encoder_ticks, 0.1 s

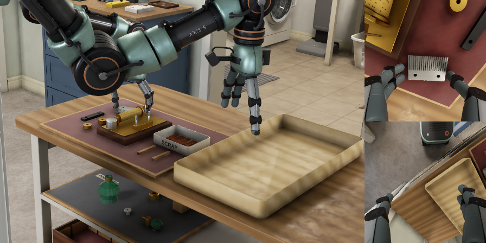R joints 30 -10 87 -10 -117 -89, 564 -184 257, 0 1 -100, 0 100 1, 126, tips 0 -75 146, 12 74 147, -12 74 147. L joints 17 29 51 29 -73 -51, 469 492 30, 0 0 -100, -84 54 1, 84, tips 0 51 146, 12 -50 147, -12 -50 147. Torso joints 889. Base. Camera 124 -1253 693, 26 89 -37, 96 -27 4
2390,1935,3037,1936,722,1033,126,0,-75,146,12,74,147,-12,74,147,2245,2379,2633,2383,1218,1466,84,0,51,146,12,-50,147,-12,-50,147,889,0,0,2048

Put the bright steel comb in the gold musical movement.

2391,1935,3037,1936,722,1033,126,0,-75,146,12,74,147,-12,74,147,2245,2379,2634,2383,1218,1467,78,0,45,146,12,-45,147,-12,-46,147,889,0,0,2048
